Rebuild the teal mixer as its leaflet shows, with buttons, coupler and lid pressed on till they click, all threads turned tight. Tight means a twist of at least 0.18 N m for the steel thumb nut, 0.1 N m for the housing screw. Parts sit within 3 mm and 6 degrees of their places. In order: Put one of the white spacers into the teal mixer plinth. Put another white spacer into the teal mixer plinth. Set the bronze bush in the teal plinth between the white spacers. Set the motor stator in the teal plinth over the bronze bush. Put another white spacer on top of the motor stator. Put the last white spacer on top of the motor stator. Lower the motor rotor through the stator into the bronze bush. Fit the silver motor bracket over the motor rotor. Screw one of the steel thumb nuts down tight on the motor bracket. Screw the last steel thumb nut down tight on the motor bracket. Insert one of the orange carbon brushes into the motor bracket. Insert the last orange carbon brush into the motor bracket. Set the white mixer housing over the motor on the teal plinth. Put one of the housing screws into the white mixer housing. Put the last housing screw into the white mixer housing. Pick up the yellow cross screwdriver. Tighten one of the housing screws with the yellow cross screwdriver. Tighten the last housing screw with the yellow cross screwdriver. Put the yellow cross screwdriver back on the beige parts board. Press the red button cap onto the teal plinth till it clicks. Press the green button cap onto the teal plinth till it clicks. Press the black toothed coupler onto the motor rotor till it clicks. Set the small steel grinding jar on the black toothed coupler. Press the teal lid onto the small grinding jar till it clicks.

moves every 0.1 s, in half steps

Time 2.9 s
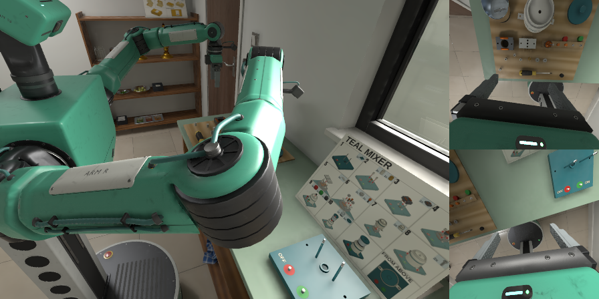C535 R526588380500600499521499402110e505544290 L494587511500600499521499402110e403547530

R499498497 L499498497
B501503501
B503511503
B505522505
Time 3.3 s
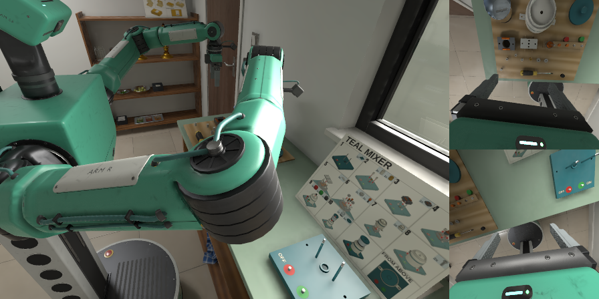C535 R527588383500600499522499402110e505544293 L493587514500600500521500402110e403547532

B507533508
L496502509 B509542511
R495498506 B511550513
B513556514
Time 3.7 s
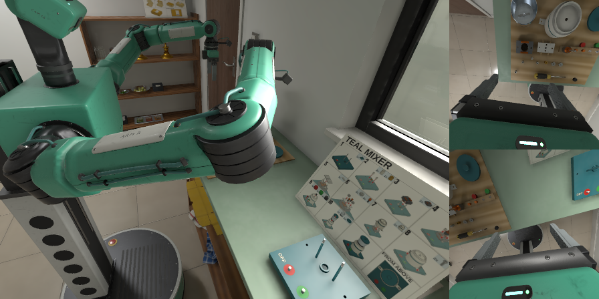C535 R526588409500600499525499403110e508544315 L488587539500600499525499403110e398547550

B514561516
B514563517
B514563516
B513562516
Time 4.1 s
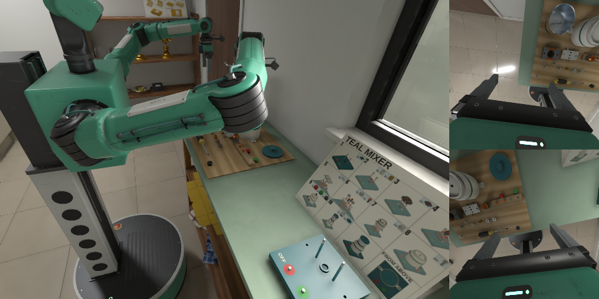C535 R524588445500600499530499405110e510544349 L479588573500600499530499404110e389547579

B513559515
B512553514
B510545512
B508537510
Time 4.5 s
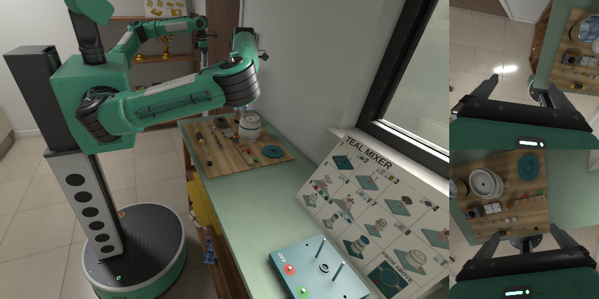C535 R521588474500600498534499406110e511544379 L471588600500600499533499406110e380547604

B506527507
B504517504
hold
hold
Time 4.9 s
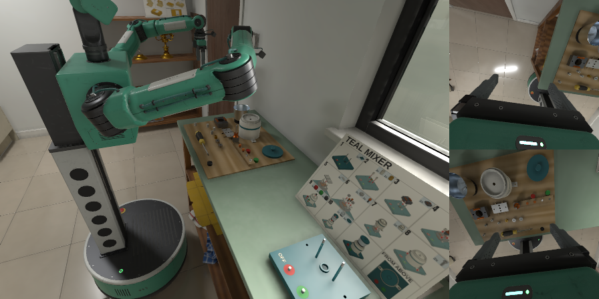C535 R519588481500600499535499406110e511544389 L469588607500600499534499406110e377547612

hold
hold
hold
hold
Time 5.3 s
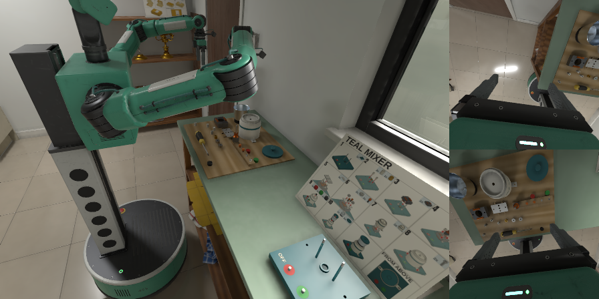C535 R519588481500600499535499406110e511544389 L469588606500600499534499406110e376547612

hold
hold
hold
hold
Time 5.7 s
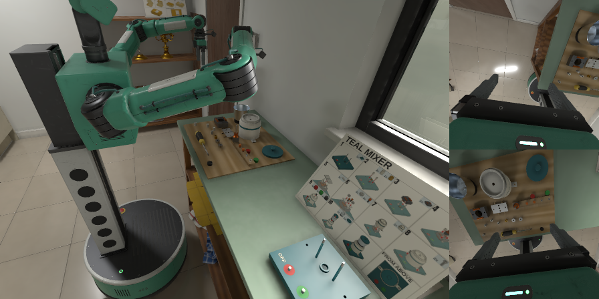C535 R520588480500600499535499406110e511544389 L469587606500600499534499406110e376547612

hold
R496500500
R493502501503504504500
R487506505505508507500
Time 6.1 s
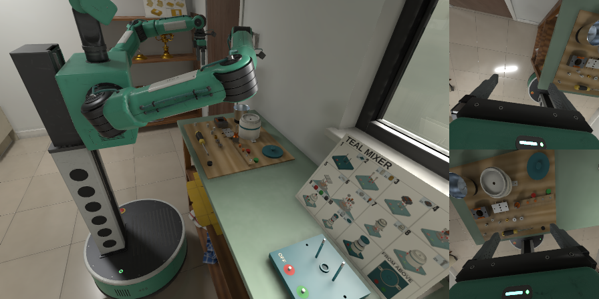C535 R519589481498600500533501405110e511544389 L469587606500600499534499406110e376547612

R480510508506510510500
R471512513507514513500e502506501
R465514516508518515500e502506501
R459516520510522521500e504514500
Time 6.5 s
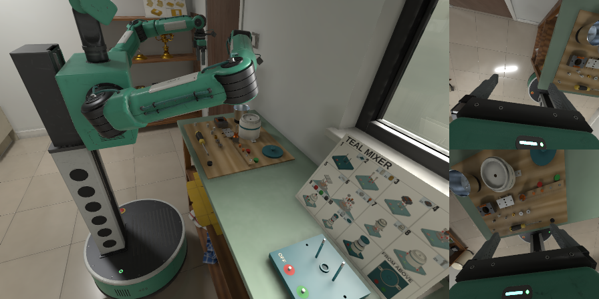C535 R512592485488599506521509403110e511546389 L469587606500600499534499406110e376547612

R454518522510526525500e506518501
R448516523510530529500e505518498
R440514526510536534500e506522501
R435510528507540539500e507526499
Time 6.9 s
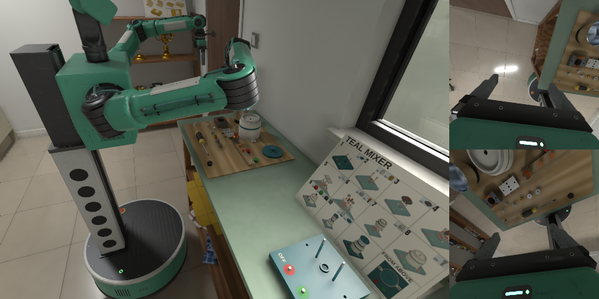C535 R500596491468593519492517402110e512549388 L469587606500600499534499406110e377547612

R431506531505542545500e507526499
R430502532500546549500e507528499
R428496533497550555500e507532499
R429488532493552559500e506530496
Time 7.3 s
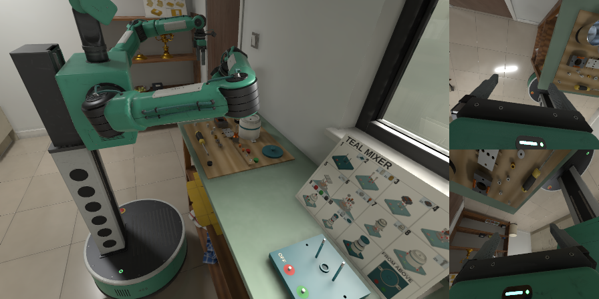C535 R484596499445576534452505412110e514555387 L469587606500600499534499406110e376547612

R431482531488554565500e506534496
R437478531481556571500e505532498
R446474533475556577500e505536494
R454470533470554583500e505538494
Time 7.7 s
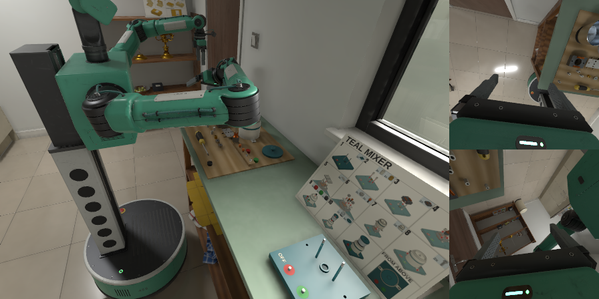C535 R471591507429548551430458442110e515561386 L469587606500600499534499406110e376547612

R464470531464554587500e504540496
R474472530456552592500e504540493
R486476529452550597500e503538490
R497484528448548599500e502542492
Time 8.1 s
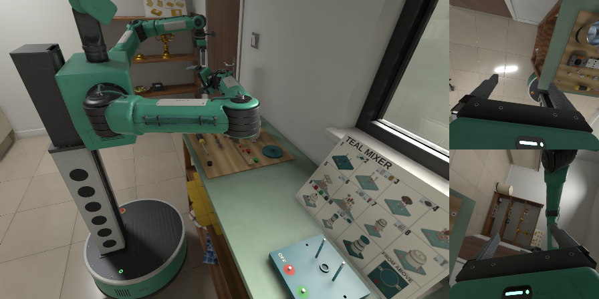C535 R467586514430517570468406491110e515568384 L469587606500600499534499406110e376547612

R506494528447546603500
R514506525443544606500
R523518521442542607500
R529526519442542607500
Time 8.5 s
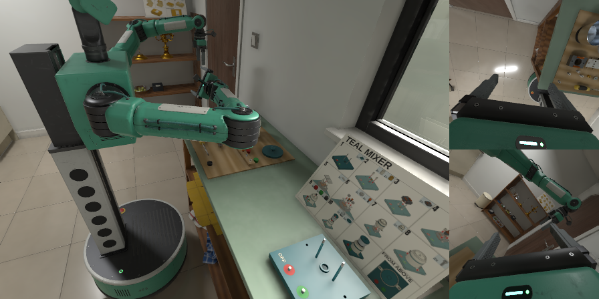C535 R471588520451502587550419530110e515576382 L469587606500600499534499406110e377547612

R539534517442544607500
R550540516443548606500
R557542511446552600500e499518497
R560546501447556592500e499504502
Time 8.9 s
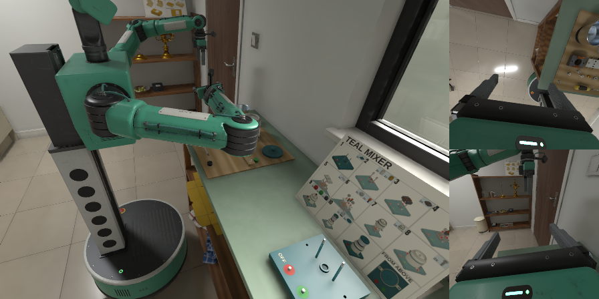C535 R482597524481515597598494520110e515581381 L469588606500600499534499406110e377547612

R556548490450558587500e501498498
R547554477453558582500e500500500
R536560464454558575500e500498504
R525560454455556569500e502492501
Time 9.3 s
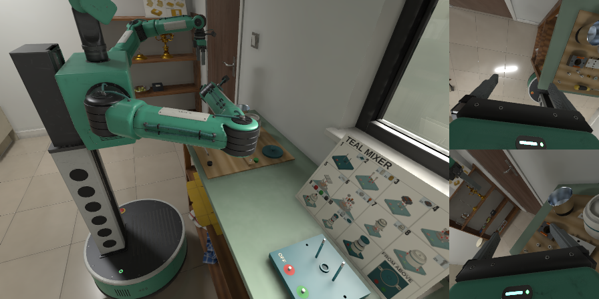C535 R492610518505547588581550469110e515581380 L469587606500600499534499406110e377547612

R512560444456556565500e500496504
R503556436457556559500e501494503
R493552429458554553500e500498504
R488546425457550546500e500500504
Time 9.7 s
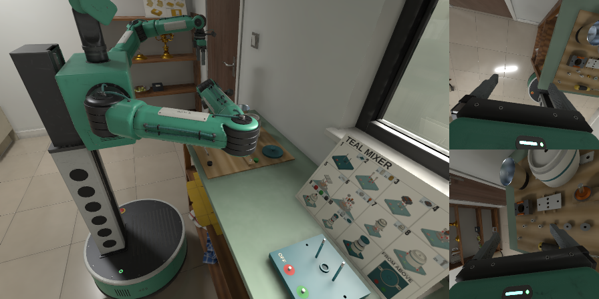C535 R492623504510576564532559426110e515581380 L469587606500600499534499406110e377547612

R485536423458548539500
R480530423461546534500
R477524426463542529500e500498504
R477516429464538522500e501506503
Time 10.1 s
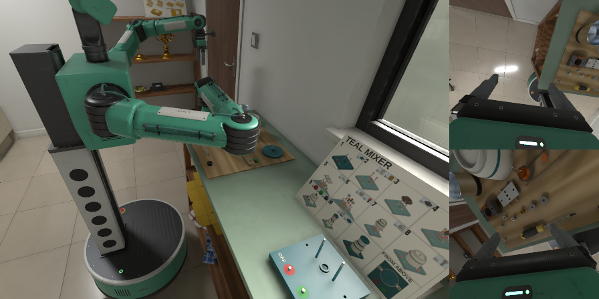C535 R488629488507593536491536407110e515580380 L469588606500600499534499406110e377547612

R478510431467534517500e500504504
R480504437469530514500e502500501
R484502443472526511500e500500504
R486498451476522508500e500500504
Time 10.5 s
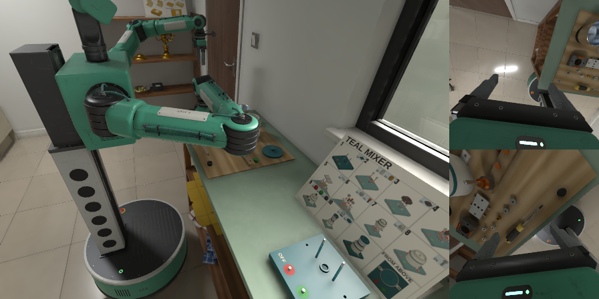C535 R484630474503599513467513406110e515580380 L469587606500600499534499406110e377547612

R487498458479518505500
R488498465484514505500
R491496473487510503500
R494496481490506502500
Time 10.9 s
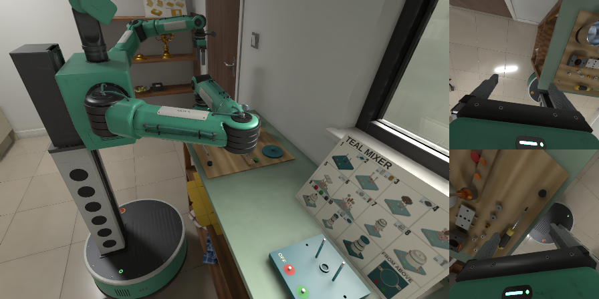C535 R482630468500600501458501409110e515579381 L469587606500600499534499406110e377547612

R496498489e501508498
hold
hold
R499498497
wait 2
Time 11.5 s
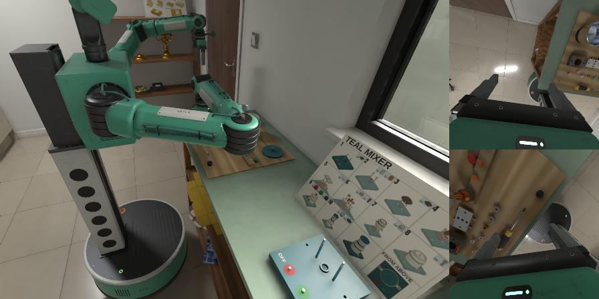C535 R482630467500600500457500410110e515580381 L469587606500600499534499406110e377547612

hold
R497498496
R497496496
hold
hold
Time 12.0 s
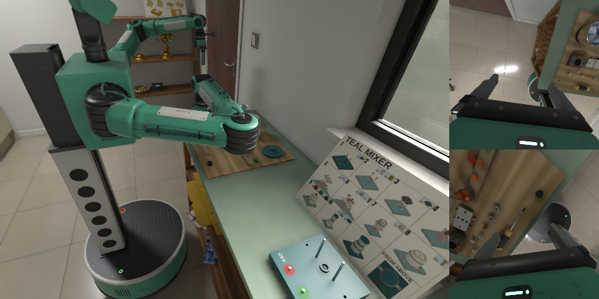C535 R482629467500600500457500410110e515580381 L469587606500600499534499406110e377547612

R498498499500500500497
R496484509500498500500
R493474523500494500487
R486490551500484500500
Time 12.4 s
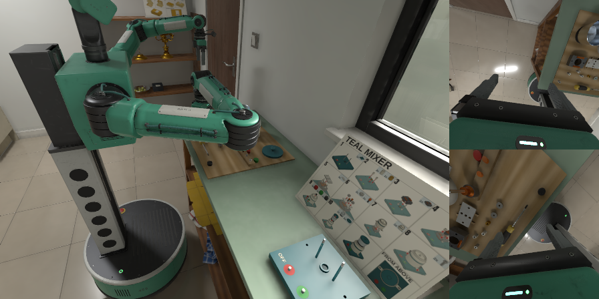C535 R481626471500600500461500408094e516578384 L469587606500600499534499406110e377547612

R477514578500474500488
R475526590500470500500
R475528590501470498488
R475526590503470499500
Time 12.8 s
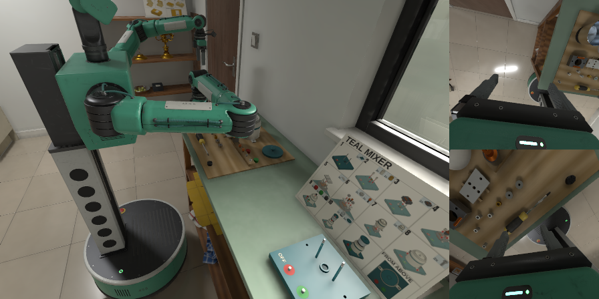C535 R476632491500600499482499402070e517581406 L469588607500600499534499406110e377547612

R475526590502470501487e488514592
R474528588502470501500e481512591
R475528590503470499488e478512590
R475528590503470499500
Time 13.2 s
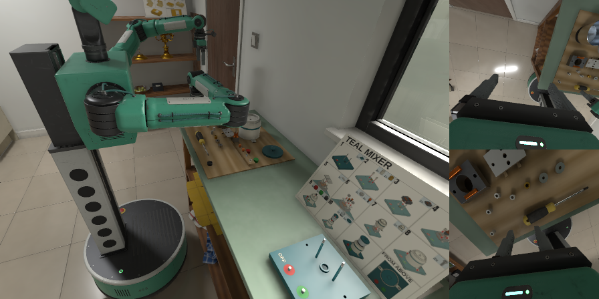C535 R471639512500600500506500400045e513583426 L469588606500600499534499406110e377547612

R477526591500470500488
R478524590502472501500
R477528587503472499491
R479530574503474499500
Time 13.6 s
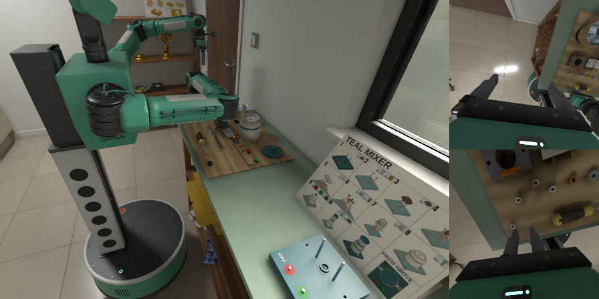C535 R466645532500600499527500404024e505587445 L469587606500600499534499406110e377547612

R483530561503478499500e465512556
R492530534e480508532
R497528510e490516511
R501516498500500500500e496510504
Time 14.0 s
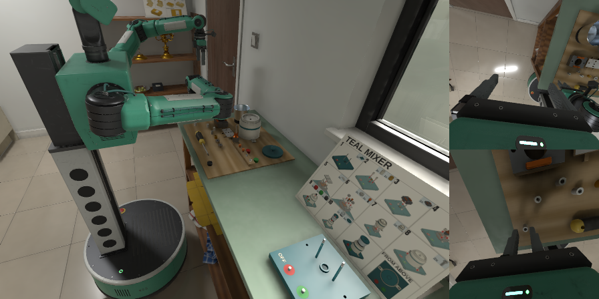C535 R465651539500600500534500406024e500590453 L469587606500600499534499406110e377547612

Re497506501
hold
hold
hold
hold
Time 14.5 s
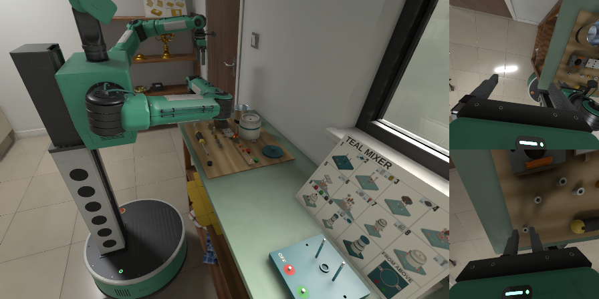C535 R465652539500600500534500406024e500590453 L469587606500600499534499406110e377547612

hold
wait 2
R496512496501498498500
R493528492
R493532492501498498500
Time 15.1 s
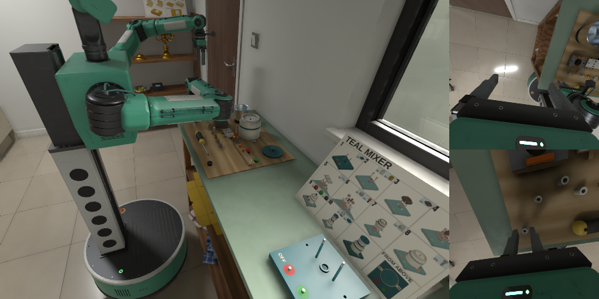C535 R464655538501600500535500406024e500592453 L469587606500600499534499406110e377547612

R498526495
R499512497
hold
hold
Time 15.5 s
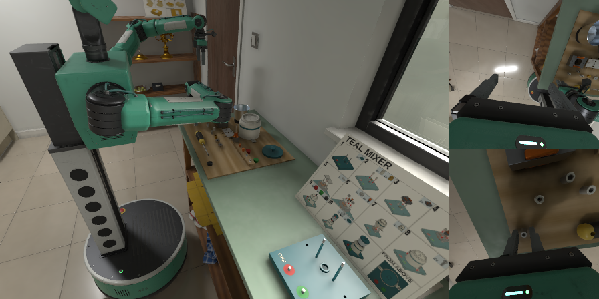C535 R464658538501600500536500407024e499594452 L469587606500600499534499406110e377547612

R499500497502500501486
hold
R499498497500500500500
hold
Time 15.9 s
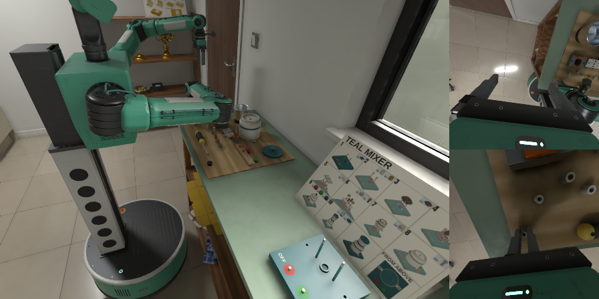C535 R464659538501600501536500407013e500594452 L469587606500600499534499406110e377547612

R498496499500500500497
R499482497500500500497
R499466497500500500497
R499462497501500498497e503478504
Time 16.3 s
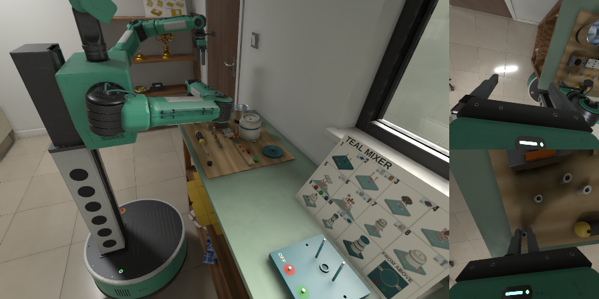C535 R464655538500600500536500407013e500593452 L469587606500600499534499406110e377547612

R499468497501500498497e503478504
R497482496500500500497
R498492499500500500497
R498498499500500500497
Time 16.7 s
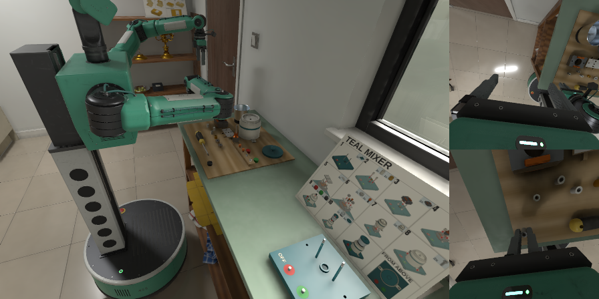C535 R464651538501600501536500407013e500590452 L469587606500600499534499406110e377547612

R499500497500500500497
R499500497500500500497
R499498497500500500497
R501496494500500500497
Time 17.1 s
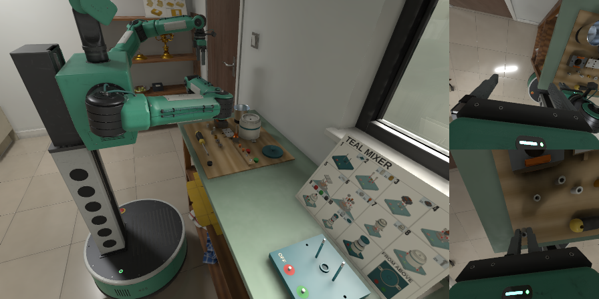C535 R464651538501600500536500407013e500590453 L469587606500600499534499406110e377547612

R513490473500500500497
R526486448502500501497
R540484424502500501497
R549484410500500500497e542488416
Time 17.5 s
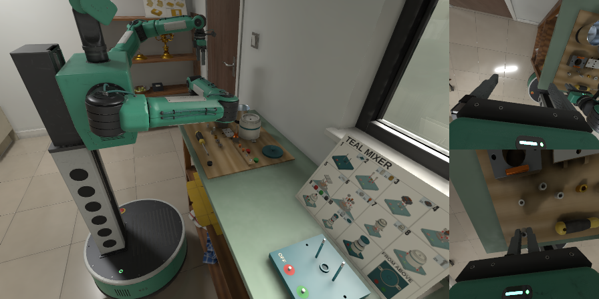C535 R469649528501600501536501407013e506589442 L469587606500600499534499406110e377547612

R552486405498500499497e539488408
R550488404500500500497e534490405
R550488404500500500497e529490401
R552486405498500499497e524490398
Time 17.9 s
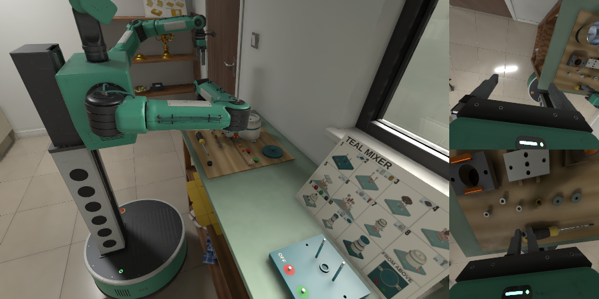C535 R481646507501600501536501407013e514586420 L469588606500600499534499406110e377547612

R550486404497500501497e517492399
R550486404499500502497e510492400
R552486405500500500497e504488397
R552486405500500500497e498486396
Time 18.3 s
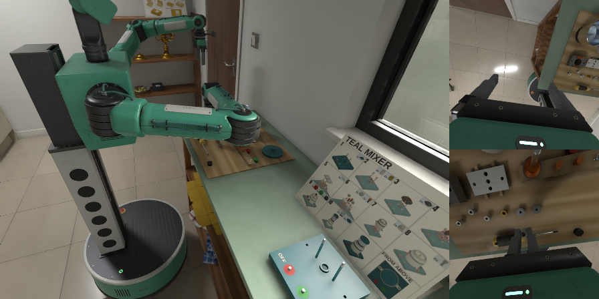C535 R492643486501600501536501407013e517584396 L469587606500600499534499406110e377547612

R550488404498500499497
R550488404498500499497
R550486404500500500497
R550486404500500500497
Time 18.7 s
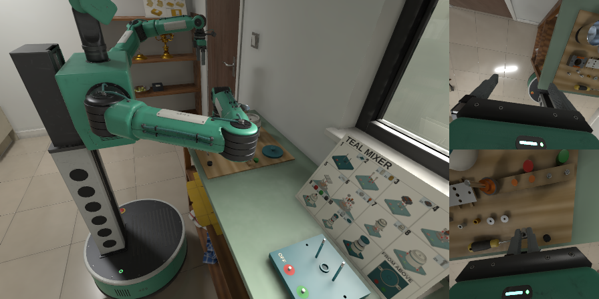C535 R503641465501600501536501407013e513582372 L469587606500600499534499406110e376547612

R550488404500500500497e468488406
R552488405498500499497e466484412
R552486405498500499497
R550486404500500500497
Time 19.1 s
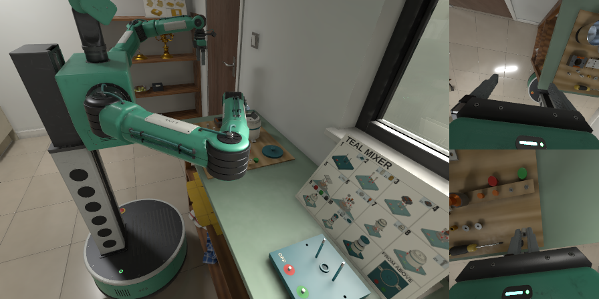C535 R514638445501600501536500407013e505579352 L469588606500600499534499406110e376547612

R550486404500500500497
R550488404500500500497
R550486404500500500497e456488440
R549486406498500499497
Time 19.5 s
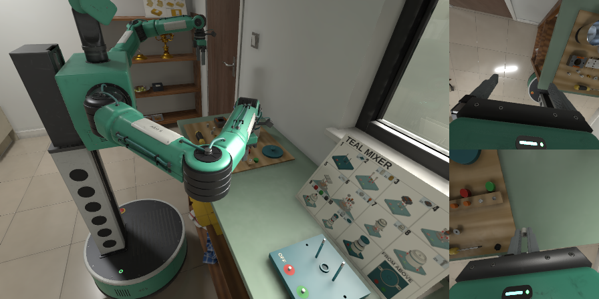C535 R526635424500600501536501407013e494578335 L469587606500600499534499406110e377547612

R549486406498500499497
R552488405500502500497
R552488405500502500497
R549486406498500499497
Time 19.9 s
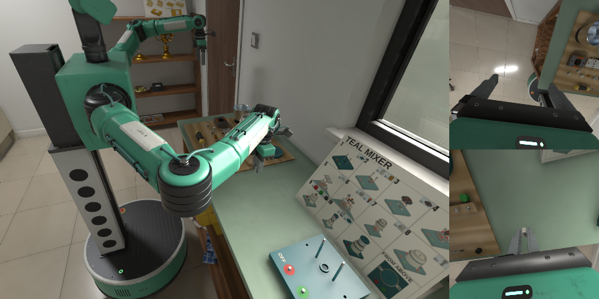C535 R537633403500600501535501406013e485577325 L469587606500600499534499406110e377547612

R549486406498500499497
R549486406500500500497
R549486406500500500497e479492483 Le504500500
R549486406498500499497
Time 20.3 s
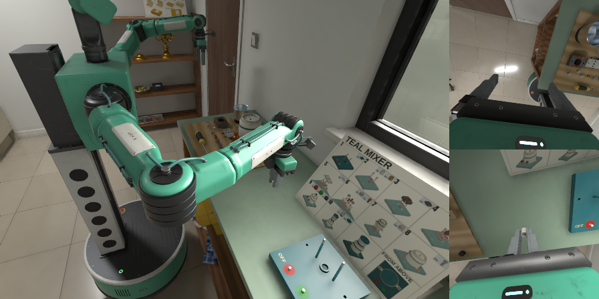C535 R548630382500600501536501407013e478576320 L469587606500600499534499406110e377547612

R549486406498500499497
R548486408498500499497
R549486406499500497497
R549486406501500498497
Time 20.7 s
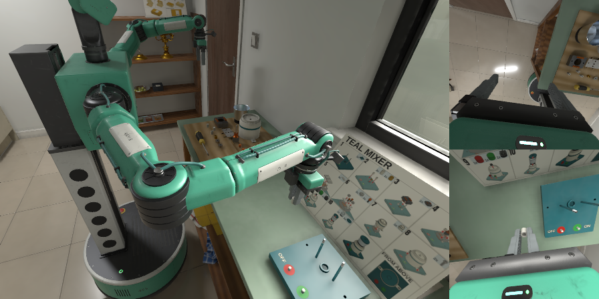C535 R560628361500600501536501407013e477576319 L469587606500600499534499406110e377547612

R548488408500500500497
R547488410498500499497e520492514 Le503498499
R544492415498500499497e522492518
R538498427498500499497e523496521
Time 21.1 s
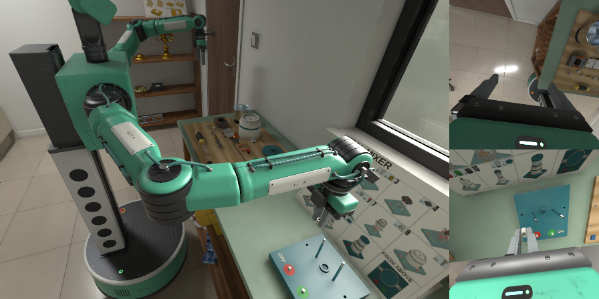C535 R571625341500600501536501407013e480575321 L469587606500600499534499406110e377547612

R522514455498500499497
R510524485498500499497
R501516498498500499497
R497502501501500498497
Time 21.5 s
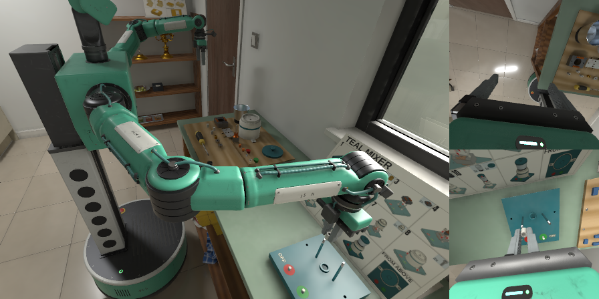C535 R574629335500600500536500407013e482576323 L469587606500600499534499406110e377547612

R497498501501500498497
R497498501500500500497
R497498501500500500497
R497498501500500500497
